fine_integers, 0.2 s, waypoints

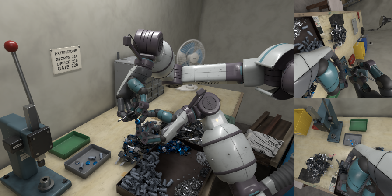R 772 -57 1007, -4 78 -63, 53 -52 -68, 10, tips 24 36 133, 26 77 136, 9 56 79. L 758 -97 965, 90 -42 9, -36 -64 67, 0, tips 26 -45 133, 27 -72 135, 9 -56 78. Camera 882 465 1290, -25 -89 -38, -97 26 3
77234,-5740,100682,-21663,-6395,-2498,1043,2419,3555,13323,2623,7699,13569,861,5577,7876,75841,-9682,96476,16829,2584,15395,0,2566,-4522,13288,2695,-7178,13522,889,-5569,7832

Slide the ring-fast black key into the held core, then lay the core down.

76972,-6175,100083,-21694,-6233,-2409,0,2502,4517,12985,2832,6506,12892,863,5587,7878,75853,-9699,96480,16831,2583,15396,0,2661,-4909,13119,2801,-6859,13389,887,-5571,7822
